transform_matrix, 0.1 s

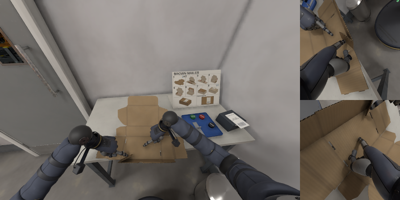R 450 -123 802, 25 -37 -90, -4 92 -39, 0, tips 31 83 87, 28 150 88, 6 40 64, -10 38 58, -21 38 55. L 388 176 829, 15 32 -94, -5 95 32, 0, tips 31 -83 87, 32 -141 100, 6 -40 64, -9 -38 59, -21 -37 54. Base. Camera 133 -11 1382, 76 -11 -64, -14 -99 0
right matrix: -0.967 -0.040 0.251 0.450 -0.133 0.920 -0.368 -0.123 -0.216 -0.390 -0.895 0.802; gripper: 0.000; thumb: 0.031 0.083 0.087; index: 0.028 0.150 0.088; middle: 0.006 0.040 0.064; ring: -0.010 0.038 0.058; little: -0.021 0.038 0.055
left matrix: -0.988 -0.046 0.150 0.388 0.004 0.947 0.321 0.176 -0.157 0.317 -0.935 0.829; gripper: 0.000; thumb: 0.031 -0.083 0.087; index: 0.032 -0.141 0.100; middle: 0.006 -0.040 0.064; ring: -0.009 -0.038 0.059; little: -0.021 -0.037 0.054
base: 0.000 0.000 0.000

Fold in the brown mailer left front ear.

right matrix: -0.966 -0.047 0.255 0.449 -0.152 0.899 -0.411 -0.127 -0.210 -0.435 -0.875 0.796; index: 0.031 0.141 0.099; ring: -0.010 0.038 0.059; little: -0.021 0.038 0.054
left matrix: -0.987 -0.039 0.157 0.405 0.009 0.956 0.294 0.196 -0.162 0.291 -0.943 0.831; thumb: 0.032 -0.083 0.087; index: 0.028 -0.145 0.095; ring: -0.010 -0.038 0.059; little: -0.020 -0.038 0.054
